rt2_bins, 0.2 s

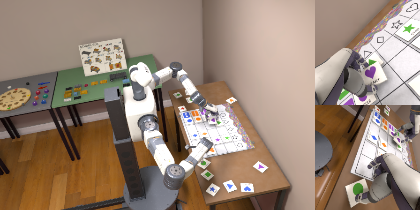R 362 -241 56, -1 -5 -100, 17 98 -5, 51, tips 16 2 125, 15 92 126, 6 43 74, -10 40 66, -21 39 59. L 535 76 52, 0 0 -100, -99 16 0, 34, tips 15 -12 125, 15 -78 126, 6 -44 70, -10 -40 63, -21 -40 57. Base. Camera 47 -1416 1474, 6 78 -63, 98 -16 -11

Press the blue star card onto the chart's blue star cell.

0 129 100 128 132 128 155 120 128 128 128 128 128 128 128 128 128 128 128 128 128 128 128 125 90 128 128 128 134 175 128 128 128 128 128 128 128 128 128 128 128 128 128 128 128 128 128 128
